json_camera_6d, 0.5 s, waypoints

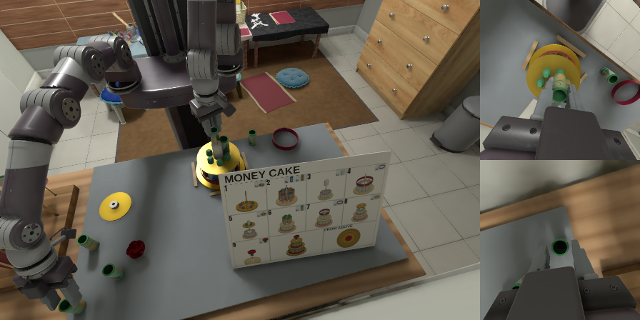R -424 340 561, 8 89 46, -99 12 -5, 41. L -86 -98 737, 2 59 81, 82 -48 32, 26. Base. Camera 725, -3 -59 -81
{"right": {"position": [-0.424, 0.340, 0.561], "rotation": [0.100, 0.450, -0.887, -0.992, 0.117, -0.053], "gripper": 0.041}, "left": {"position": [-0.086, -0.098, 0.737], "rotation": [-0.576, -0.654, 0.490, 0.817, -0.476, 0.325], "gripper": 0.026}, "base": [0.000, 0.000, 0.000]}

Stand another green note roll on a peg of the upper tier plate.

{"right": {"position": [-0.424, 0.346, 0.568], "rotation": [0.105, 0.449, -0.887, -0.990, 0.127, -0.053], "gripper": 0.033}, "left": {"position": [-0.085, -0.080, 0.763], "rotation": [-0.576, -0.655, 0.489, 0.817, -0.478, 0.323], "gripper": 0.036}, "base": [0.000, 0.000, 0.000]}
